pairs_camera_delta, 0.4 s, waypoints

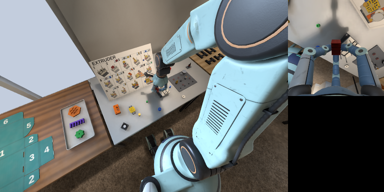R 96 -48 662, 0 48 88, 77 -56 30, 21, tips 0 -20 146, 18 10 146, -13 8 144. Base. Head -17 61. Camera 1450, 0 -48 -88

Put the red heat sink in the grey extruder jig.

position x=+65 y=-9 z=+2 rotation rx=-0.2 ry=+17.4 rz=+31.8 grip=-15 thumb thumb_x=+0 thumb_y=+11 thumb_z=-5 index index_x=-12 index_y=-10 index_z=-6 middle middle_x=+8 middle_y=-5 middle_z=-4
